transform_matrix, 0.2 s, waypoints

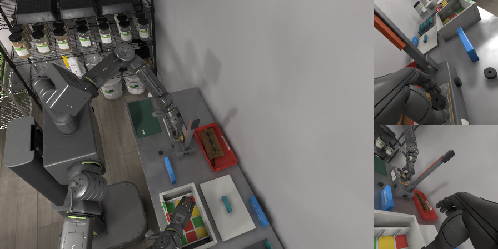R 365 -340 1042, 31 33 -89, 61 65 45, 81, tips 13 -11 103, 18 89 104, 3 89 105, -11 90 102, -24 88 86. L 487 92 934, 0 2 -100, -39 92 1, 31, tips 13 -18 104, 20 -61 106, 5 -61 106, -9 -34 53, -18 -32 48. Base. Camera 233 -575 1978, 26 54 -80, 93 -35 7
right matrix: -0.733 0.608 0.306 0.365 0.681 0.654 0.330 -0.340 0.000 0.450 -0.893 1.042; gripper: 0.081; thumb: 0.013 -0.011 0.103; index: 0.018 0.089 0.104; middle: 0.003 0.089 0.105; ring: -0.011 0.090 0.102; little: -0.024 0.088 0.086
left matrix: -0.923 -0.385 0.002 0.487 -0.385 0.923 0.016 0.092 -0.008 0.014 -1.000 0.934; gripper: 0.031; thumb: 0.013 -0.018 0.104; index: 0.020 -0.061 0.106; middle: 0.005 -0.061 0.106; ring: -0.009 -0.034 0.053; little: -0.018 -0.032 0.048
base: 0.000 0.000 0.000

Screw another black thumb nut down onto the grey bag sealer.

right matrix: -0.733 0.608 0.306 0.365 0.681 0.654 0.330 -0.340 0.001 0.450 -0.893 1.041; thumb: 0.013 -0.010 0.104; little: -0.023 0.088 0.086
left matrix: -0.456 -0.890 -0.006 0.485 -0.890 0.456 0.004 0.090 -0.001 0.007 -1.000 0.934; index: 0.020 -0.062 0.106; middle: 0.005 -0.062 0.105; ring: -0.009 -0.034 0.056; little: -0.018 -0.032 0.049
base: 0.000 0.000 0.001
